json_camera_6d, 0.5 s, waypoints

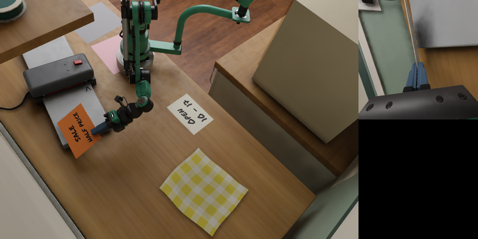R -258 37 944, -87 46 17, 31 24 92, 0. Camera 947, 14 -51 -85
{"arm": {"position": [-0.258, 0.037, 0.944], "rotation": [-0.387, -0.852, 0.351, 0.308, 0.240, 0.921], "gripper": 0.000}}

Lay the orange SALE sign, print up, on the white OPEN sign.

{"arm": {"position": [-0.213, 0.074, 0.862], "rotation": [-0.771, -0.599, 0.215, 0.011, 0.324, 0.946], "gripper": 0.000}}
